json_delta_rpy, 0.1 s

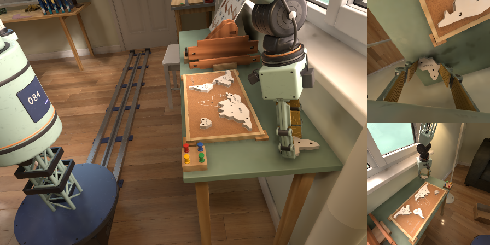R 933 -211 34, 22 -14 -97, 55 83 0, 78. Camera 660 -680 504, -4 78 -62, 99 -3 -10

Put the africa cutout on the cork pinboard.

{"arm": {"position": {"x": -3.6, "y": 6.4, "z": 11.2}, "rotation": {"roll": 0.0, "pitch": -0.1, "yaw": -3.5}, "grip": 0.39}}
